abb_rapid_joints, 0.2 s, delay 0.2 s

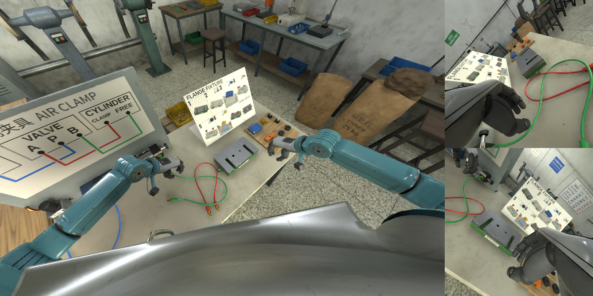R joints 1 60 -25 115 44 -47 13, 382 -303 161, 0 0 -100, 91 42 0, 20, tips 15 29 124, 24 64 126, 6 64 125. L joints 17 34 -42 103 39 -55 -10, 401 137 112, 2 4 -100, -65 76 2, 20, tips 15 -29 124, 24 -65 125, 6 -64 125. Torso joints 490. Base. Camera 95 -17 715, 55 -10 -83, -18 -98 0
T_ROB_R: MoveAbsJ [1.1,60.0,-25.2,115.3,44.2,-46.5,13.1], vmax, fine, tool0;
T_ROB_R: g_MoveTo 20.4;
T_ROB_R: Set_thumb [15.5,28.8,124.3];
T_ROB_R: Set_index [23.6,64.5,125.5];
T_ROB_R: Set_middle [5.9,64.0,125.1];
T_ROB_L: MoveAbsJ [17.5,34.3,-42.2,102.9,39.4,-55.2,-9.8], vmax, fine, tool0;
T_ROB_L: g_MoveTo 20.1;
T_ROB_L: Set_thumb [14.9,-29.5,124.4];
T_ROB_L: Set_index [23.8,-64.5,125.2];
T_ROB_L: Set_middle [6.2,-64.5,125.3];
Set_torso [490.3];
Set_base [0.0,0.0,0.0];

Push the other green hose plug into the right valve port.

T_ROB_R: MoveAbsJ [1.3,60.1,-25.3,114.8,44.7,-46.2,12.6], vmax, fine, tool0;
T_ROB_R: Set_thumb [15.1,28.7,124.3];
T_ROB_R: Set_index [23.8,65.2,125.6];
T_ROB_R: Set_middle [6.0,63.9,125.2];
T_ROB_L: MoveAbsJ [17.8,33.9,-42.3,102.5,39.3,-55.3,-9.8], vmax, fine, tool0;
T_ROB_L: g_MoveTo 20.3;
T_ROB_L: Set_thumb [14.9,-29.6,124.4];
T_ROB_L: Set_middle [6.1,-65.1,125.0];
Set_base [-39.2,71.1,0.2];
